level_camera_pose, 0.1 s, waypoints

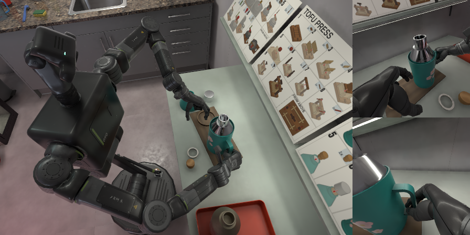R 190 953 454, -12 71 70, 98 0 17, 0, tips 15 42 124, 24 50 125, 6 50 125, -10 41 60, -22 41 54. L 46 864 604, 3 91 -40, -100 0 -5, 72, tips 15 -3 125, 23 -91 125, 6 -91 125, -10 -41 66, -21 -40 59. Base. Camera 1849, -5 82 58, 100 7 0
R547738364488571570598500517000t500500500i500500500m500500500r500500500l500500500 L511716401503591460400500495072t500500500i500500500m500500500r500500500l500500500 B500500500

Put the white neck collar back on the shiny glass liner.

R548739363488571570598500517000t500503499i499496499m501497499 L506742376499599484400500505073t500501500l500500499 B501500500
